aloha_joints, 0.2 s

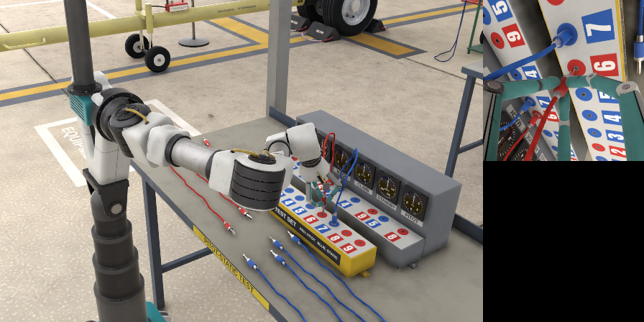R joints 110 79 -125 129 64 -53 -76, 554 -341 127, 44 13 -89, -65 73 -22, 11, tips 0 -12 198, 9 5 198, -10 7 199. Torso joints 380. Base. Camera -408 -1311 1020, 49 72 -49, 83 -56 1
[1.928, 1.383, -2.184, 2.248, 1.110, -0.928, -1.334, 0.06, 0.000, -0.012, 0.198, 0.009, 0.005, 0.198, -0.010, 0.007, 0.199, 0.380, 0.000, 0.000, 0.000]

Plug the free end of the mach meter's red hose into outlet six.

[1.925, 1.391, -2.185, 2.251, 1.106, -0.928, -1.337, 0.00, 0.000, 0.001, 0.194, -0.008, -0.005, 0.191, 0.009, -0.005, 0.190, 0.380, 0.000, 0.000, 0.000]
